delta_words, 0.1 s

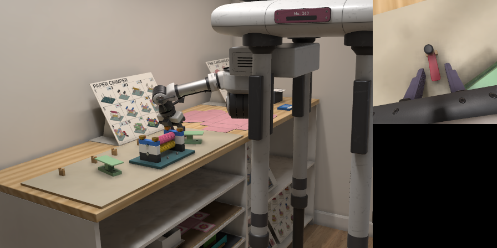R -56 491 1854, 29 86 42, 82 0 -57, 40. Base. Camera 1381, -1 23 97, 100 4 0

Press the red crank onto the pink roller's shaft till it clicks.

R down 2 tipaway 0 close 40 B500500500
